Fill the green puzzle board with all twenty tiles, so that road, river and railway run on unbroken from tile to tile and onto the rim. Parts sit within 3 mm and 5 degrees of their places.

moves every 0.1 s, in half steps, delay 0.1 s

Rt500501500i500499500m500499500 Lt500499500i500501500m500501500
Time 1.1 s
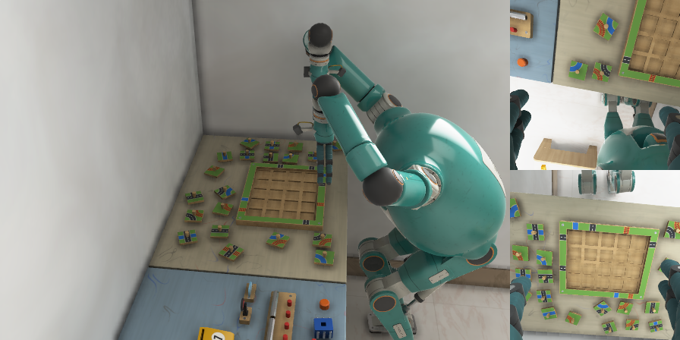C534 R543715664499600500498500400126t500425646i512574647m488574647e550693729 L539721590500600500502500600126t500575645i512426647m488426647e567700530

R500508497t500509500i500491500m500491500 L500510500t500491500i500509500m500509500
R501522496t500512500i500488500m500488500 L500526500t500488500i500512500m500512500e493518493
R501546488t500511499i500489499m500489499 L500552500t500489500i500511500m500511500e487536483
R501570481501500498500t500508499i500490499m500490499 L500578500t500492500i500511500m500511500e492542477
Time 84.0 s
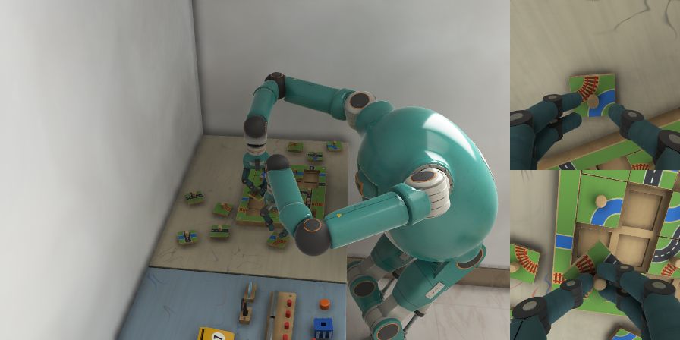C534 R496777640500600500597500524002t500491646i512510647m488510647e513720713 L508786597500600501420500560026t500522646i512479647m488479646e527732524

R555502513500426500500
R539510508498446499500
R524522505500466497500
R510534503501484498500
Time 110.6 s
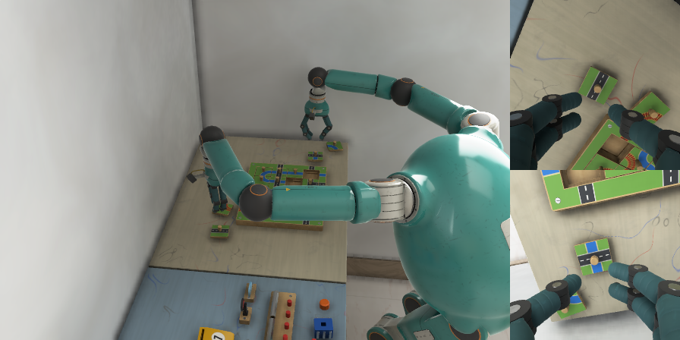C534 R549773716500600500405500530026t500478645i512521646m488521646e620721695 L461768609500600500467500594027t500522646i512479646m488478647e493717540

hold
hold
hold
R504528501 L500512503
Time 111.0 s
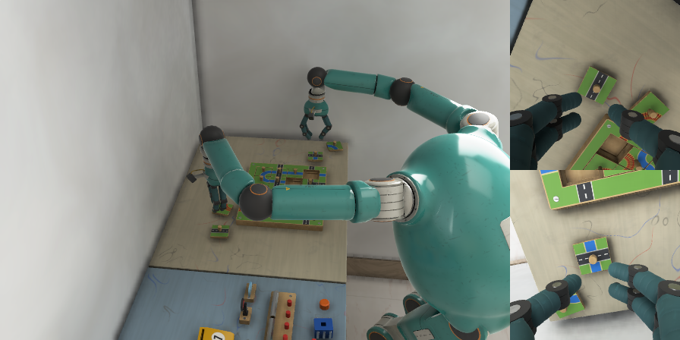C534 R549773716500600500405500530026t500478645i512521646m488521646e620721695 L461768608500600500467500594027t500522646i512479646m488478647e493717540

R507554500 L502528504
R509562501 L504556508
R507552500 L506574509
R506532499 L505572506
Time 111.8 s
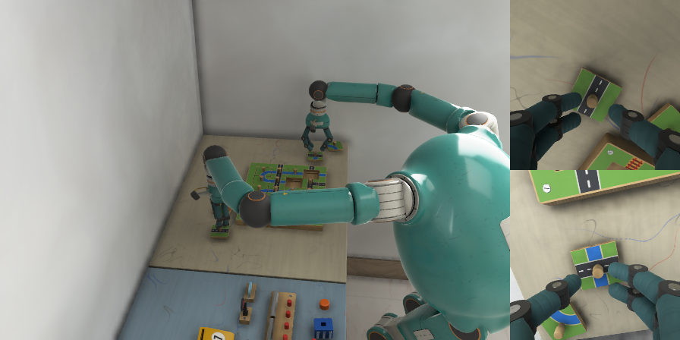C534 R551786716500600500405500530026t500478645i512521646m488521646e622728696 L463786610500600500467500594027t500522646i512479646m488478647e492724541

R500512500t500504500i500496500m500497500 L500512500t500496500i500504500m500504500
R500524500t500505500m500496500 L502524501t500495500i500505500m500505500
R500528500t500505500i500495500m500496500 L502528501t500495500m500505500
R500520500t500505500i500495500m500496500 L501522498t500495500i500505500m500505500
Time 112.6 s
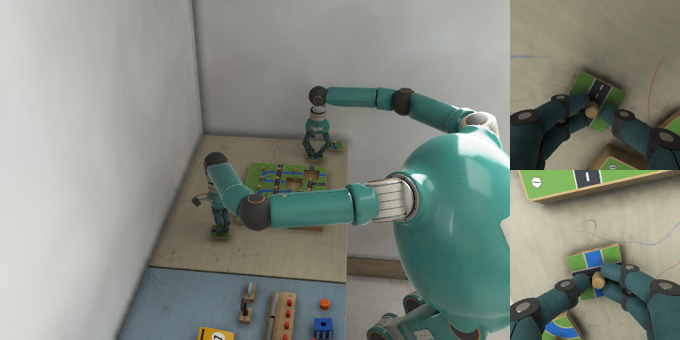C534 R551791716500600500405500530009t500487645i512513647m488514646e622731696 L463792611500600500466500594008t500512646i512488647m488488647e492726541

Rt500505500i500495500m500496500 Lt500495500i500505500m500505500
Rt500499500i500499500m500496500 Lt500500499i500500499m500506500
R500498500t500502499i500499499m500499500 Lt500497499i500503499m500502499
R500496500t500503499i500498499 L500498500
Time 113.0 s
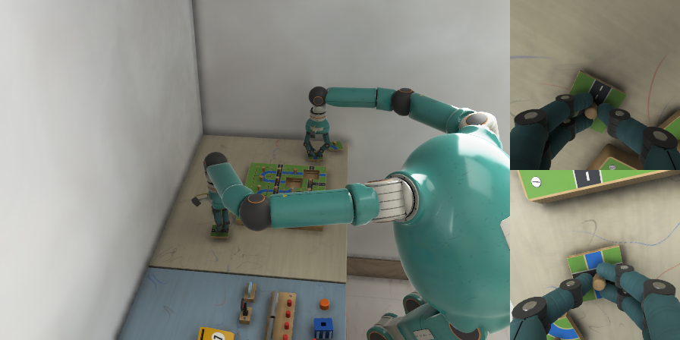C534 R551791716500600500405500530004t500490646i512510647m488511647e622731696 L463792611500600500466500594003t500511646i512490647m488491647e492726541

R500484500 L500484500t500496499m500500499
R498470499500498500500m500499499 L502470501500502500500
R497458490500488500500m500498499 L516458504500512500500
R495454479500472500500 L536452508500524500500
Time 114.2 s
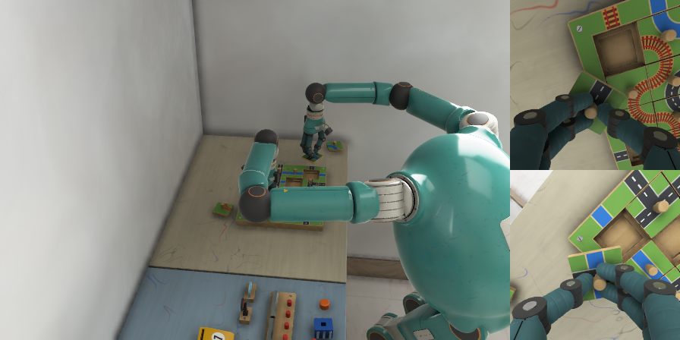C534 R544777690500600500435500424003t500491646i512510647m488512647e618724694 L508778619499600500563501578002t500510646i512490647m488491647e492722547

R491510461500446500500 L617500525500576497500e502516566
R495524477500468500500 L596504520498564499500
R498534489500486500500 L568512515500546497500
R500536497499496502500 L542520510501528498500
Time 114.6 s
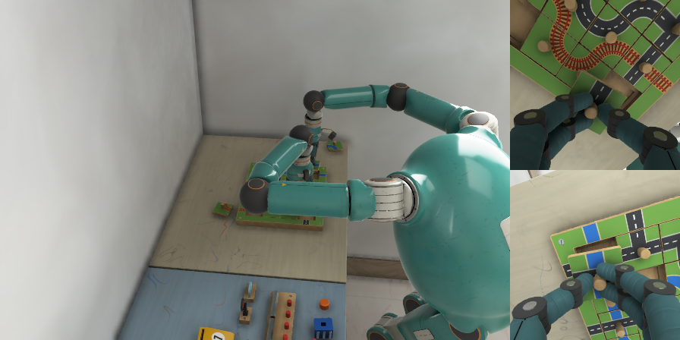C534 R543780683500600500463500407003t500491646i512510647m488512647e616725693 L529778623499600500592501539002t500510646i512490647m488491647e493725558

R500528500 L519534504
R499510502500500500500 L506540502
L500526500500500500500
hold
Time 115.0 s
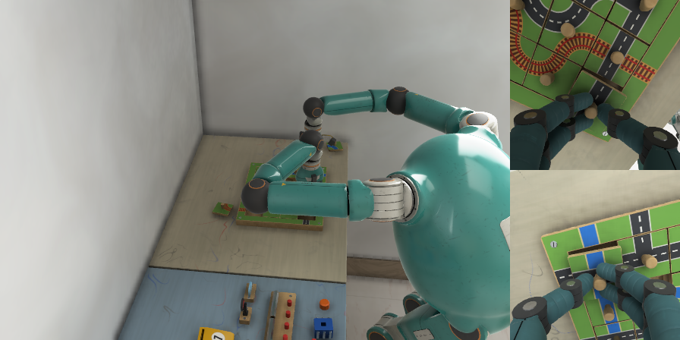C534 R542785683500600500465500406003t500491646i512510647m488512647e616728693 L535785625500600500596500527002t500510646i512490647m488491647e493730562

L500500500
hold
hold
R503500500499494502500 L502500501495494504500
R503502500498490503500 L503500502488490506500
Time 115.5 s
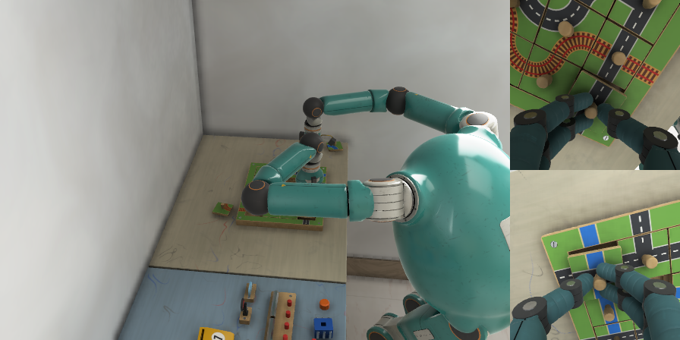C534 R542785683499600500467500406003t500491646i512510647m488512647e616728693 L535785625499600498596502528002t500510646i512490647m488491647e494730563

R502506501499492502500 L503504502
R502510501 L500508500496498502500
R500512500 L498512499
R500512500 L500512500
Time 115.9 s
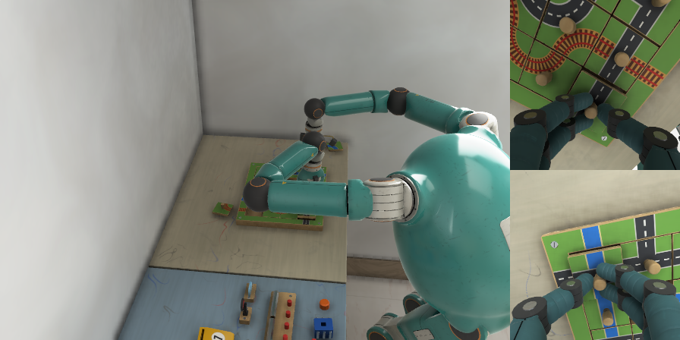C534 R543787683499600499470499405003t500491646i512510647m488512647e617729693 L536787625497600494595505531002t500510646i512490647m488491647e494731566

R500512500 L502512501
R500512500 L502512501
R500508500 L500508500
R500504500
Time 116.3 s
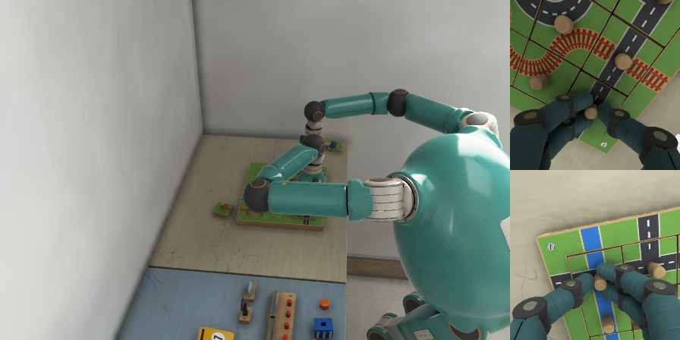C534 R543789683499600499470499405002t500491646i512510647m488512647e617731693 L536789625497600494595505531002t500510646i512490647m488491647e495732566

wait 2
R500502500i500499500 L500504500t500498499
Rt500501500m500499500 Lt500499500i500501500
R500500500t500499500i500501500m500501500 L500502500t500501500i500499500m500499500
R500494500t500498500i500503500m500503500 L498496499t500502500i500498500m500497500
R500478500t500496500i500504500m500504500 L500478500t500504500i500496500m500496500
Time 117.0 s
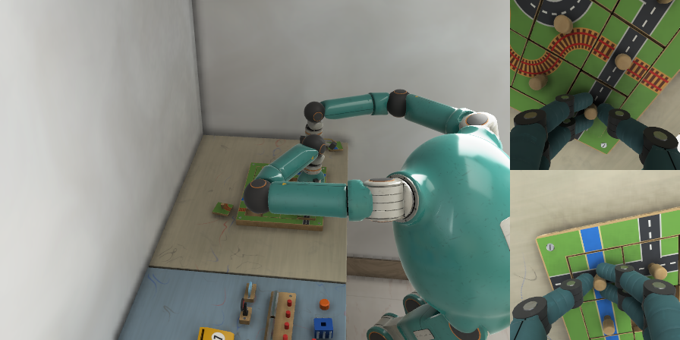C534 R543789683499600499470499405004t500490646i512510647m488512647e617731693 L536789625497600494595505531004t500511646i512489647m488491646e494732566

R500460503t500495500i500505500m500505500 L497462500t500505500i500495500m500495500
R507454515500508500500t500489500i500510500m500510500 L484458501503500500500t500511499i500489499m500489500
R517462532500516500500m500506500 L465466504504500498500i500492499
R532478558501530498500 L435480512505500496500t500506500
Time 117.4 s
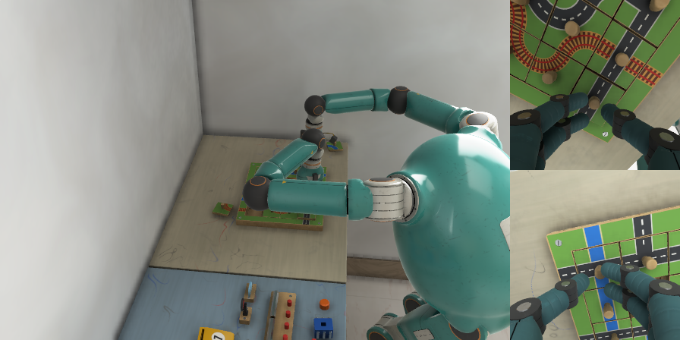C534 R543782684499600499468499405016t500484646i512516647m488518647e618727694 L534783625497600495595505531015t500517646i512483647m488485646e494729565

R545492582500542497500e547486527 L410494516505500496500
R555500601500552497500 L390500519505500496500
R561500613501558498500 L376500522504500498500
R564502617500560500500 L370500523
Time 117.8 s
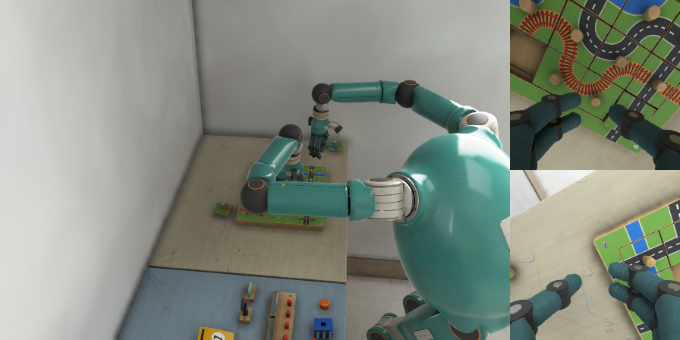C534 R554780703500600500438500422027t500478646i512522647m488521647e630725700 L513780630500600499595500531027t500523646i512478646m488478646e492726557

R560502615500558500500 L370500523
R556510604501552498500 L372500524
R546518587501544498500 L375502523502500501500
R533526561500532500500 L386510521
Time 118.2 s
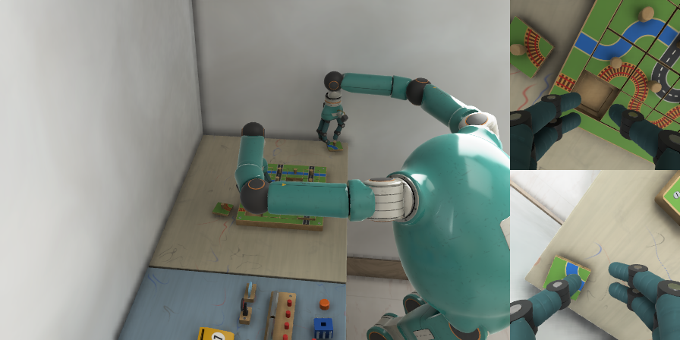C534 R567781727500600500411500453027t500478646i512522647m488521647e638726703 L485780635501600499595499531028t500523646i512478646m488478646e493726561

R520528537502518501500 L404518520
R510518517502508501500 L433526514499500502500
R504506505 L460528508
L482520504
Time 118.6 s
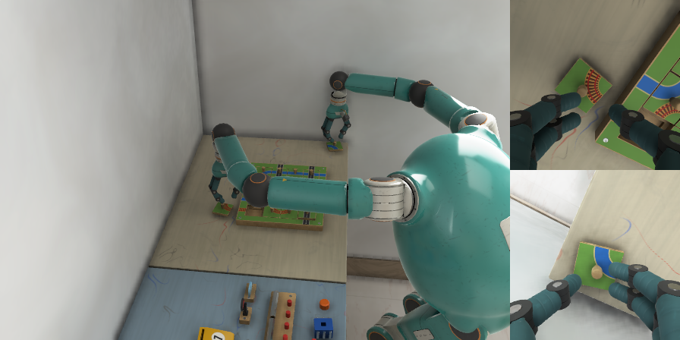C534 R571786734500600500406499465027t500478646i512522647m488521647e639728704 L467784638501600499595499531028t500523646i512478646m488478646e495728569

hold
hold
hold
R500512500t500505500i500495500m500495500 L499512502t500495500i500504500m500504500
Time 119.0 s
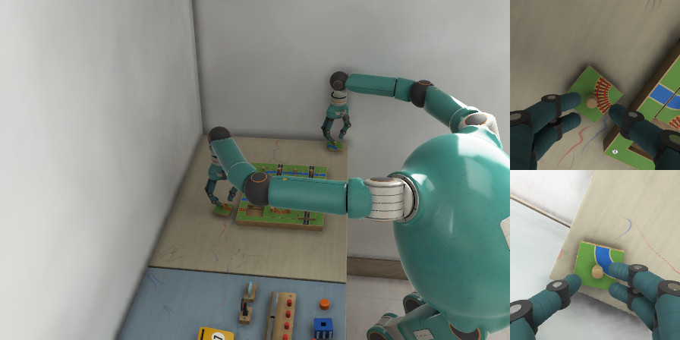C534 R571785733500600500406500465027t500478646i512522647m488521647e639728704 L465786639500600500595500531028t500523646i512478646m488478646e495729570

R500524500t500506500e497502500 L499522502t500494500m500505500
R500528500t500506500i500495500m500495500e498504499 L500526503t500494500i500504500
R502520501t500506500i500494500m500495500e497508500 L500520503t500494500i500504500m500505500
R500514500500500500500t500506500i500494500m500495500 L500512500t500494500i500504500m500505500
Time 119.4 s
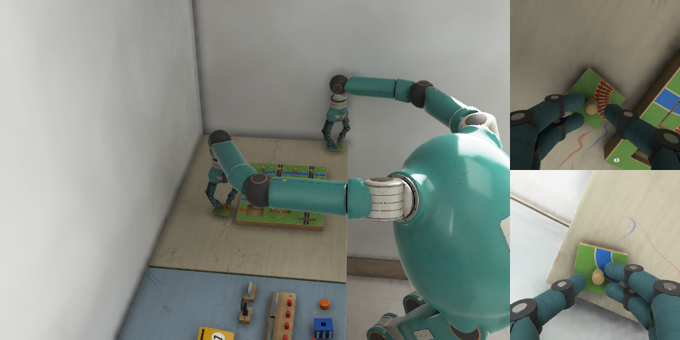C534 R571790734500600500406500465016t500484646i512517647m488516647e639729703 L465790639500600500595500531017t500517646i512482646m488483646e495731570

R500508500t500506500i500494500m500495500 L501508498t500494500i500504500m500505500
Rt500506500i500494500m500494500 L500502500t500494500i500505500m500505500
Rt500506500i500494500m500494500 Lt500494500i500505500m500505500
Rt500501499i500499499m500494499 Lt500499500i500505500m500505500
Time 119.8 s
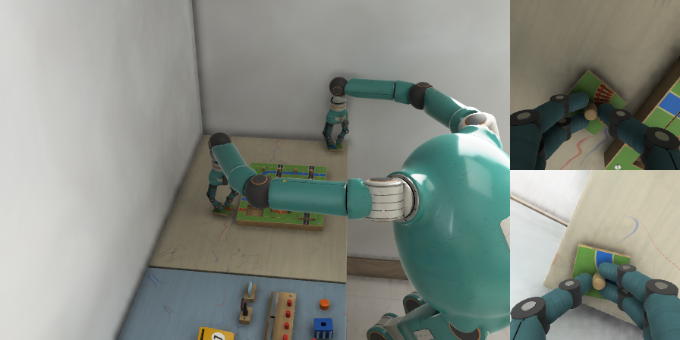C534 R571791734500600500406500465003t500490646i512511647m488511647e639729703 L465792639500600500595500531005t500509646i512487647m488488647e495731570

Rt500503499i500497499m500498499 Li500499500m500505500
Rt500505498m500497499 Lm500506499
R500496500i500496499m500498499 L500496500t500496498i500502499m500502499
R500484500 L500484500t500495498i500504499m500500499
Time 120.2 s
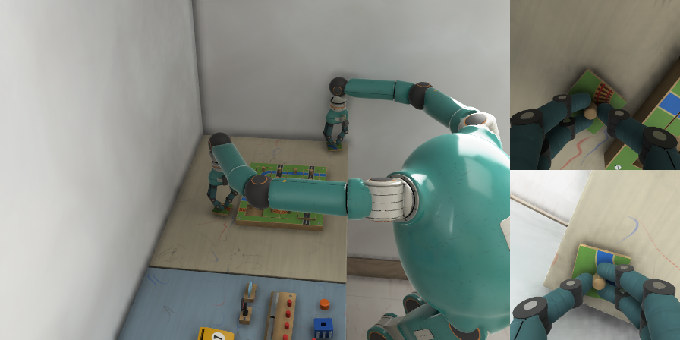C534 R571791734500600500406500465002t500490646i512510647m488509647e639730703 L465792639500600500595500531004t500510646i512487647m488491647e495731570

R498470499 L502470501500498500500i500505499
R492458487500502500500 L506458499500488500500i500504499
R483452473500504500500 L512452497502474501500t500497499m500501500
R466456451500506500500 L523456495502454501500
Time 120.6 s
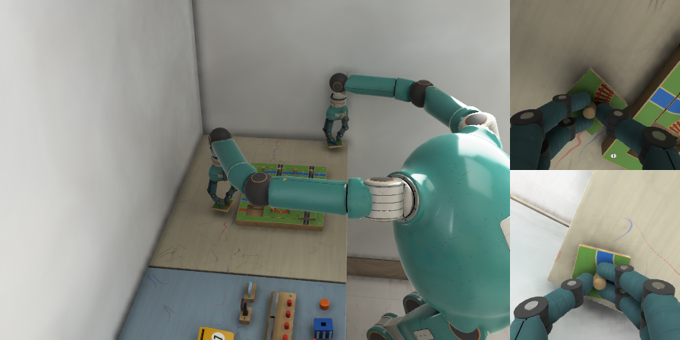C534 R570784732500600500406500466002t500491646i512510647m488510647e639726703 L466785639500600500593500537002t500508646i512487647m488491647e495727569

R451466431500506500500 L533466492500436500500
R440478415501508498500 L540478489500422500500
R436486404500510497500e448492480 L544488490500410500500e496490475
R434494401500512500500e443492476 L547494489500406500500
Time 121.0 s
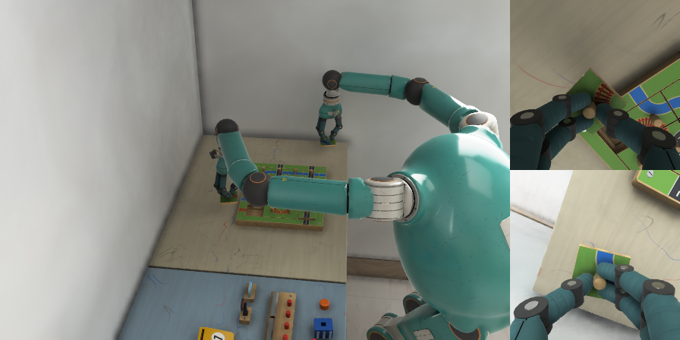C534 R561778719500600500405500470002t500491646i512510647m488510647e633725702 L472778638500600500570500572002t500509646i512487647m488491647e494726565

R434498401499512502500 L547498489500406500500
R432500402499510502500 L547500489500406500500
R432500402500510500500 L547500489500408500500
R432500402500510500500 L541500490502416501500
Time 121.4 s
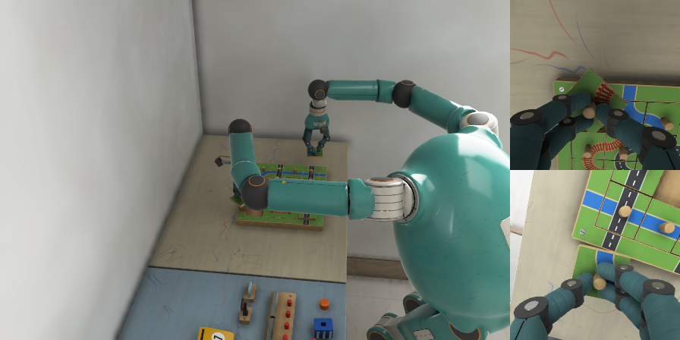C534 R546777698500600500402500478002t500491646i512510647m488510647e620724696 L483778635500600500508500600002t500509646i512487647m488491647e493725560

R436500404500510500500 L536502491500428500500
R441498414500510500500 L523510495500450500500
R449502427500508500500e452494451 L514522498500470500500
R466512448499506502500 L507534497500486500500
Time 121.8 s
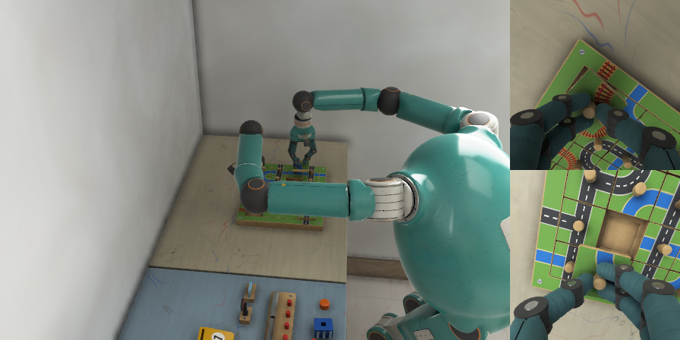C534 R531777676501600500401501486002t500491646i512510647m488510647e603724682 L490779633499600500455500589002t500509646i512487647m488491647e493726557

R481522469 L503540500
R491534489 L502526501
R496538495
R500526500 L500500500
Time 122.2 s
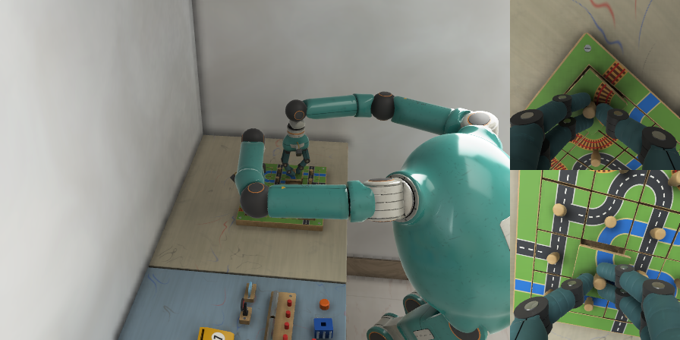C534 R527783670500600499401500488002t500491646i512510647m488510647e600727679 L491785633500600500452500588002t500509646i512487647m488491647e493729557

R500510500502500501500
hold
hold
R502504501499498502500 L499506502495494496500
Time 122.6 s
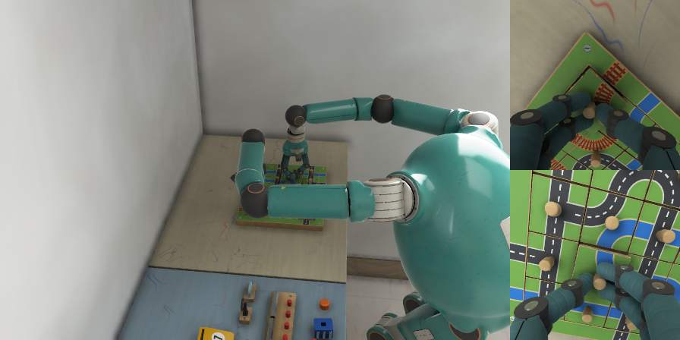C534 R527785670500600500401500488002t500491646i512510647m488510647e600728679 L491785633500600500452500588002t500509646i512487647m488491647e493729557

R503508500498494503500 L499510504492490494500
R502512501498496503500 L500514503494492495500
R500514500 L500514500
R500514500 L500516497
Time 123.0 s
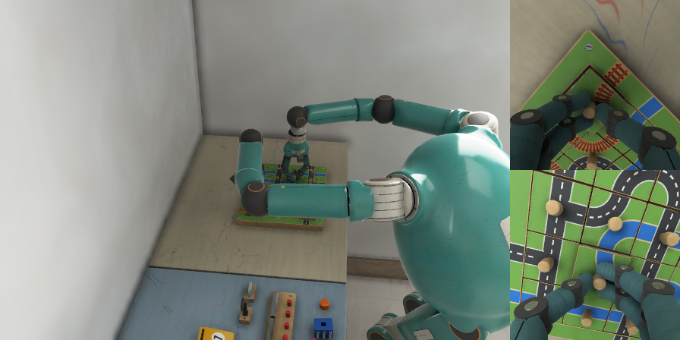C534 R527787670498600499401498486002t500491646i512510647m488510647e602730680 L491788633503600496447505585002t500509646i512487647m488491647e493730560

R500514500 L500514500
hold
L501510498
hold
